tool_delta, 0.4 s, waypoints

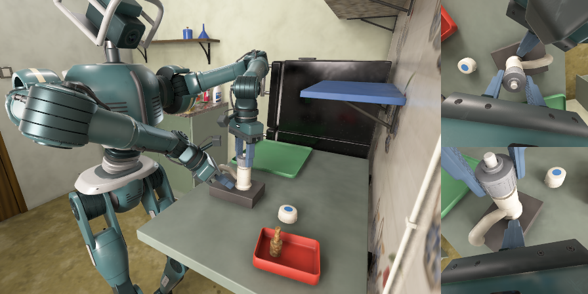R 29 359 618, 72 68 17, 23 -1 -97, 0. L 72 283 630, 1 100 0, -46 1 89, 43. Base. Camera 1308, 0 36 93, 100 0 0

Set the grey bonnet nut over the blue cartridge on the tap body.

R488501510500496501501 L499498505500501605496 B500500500
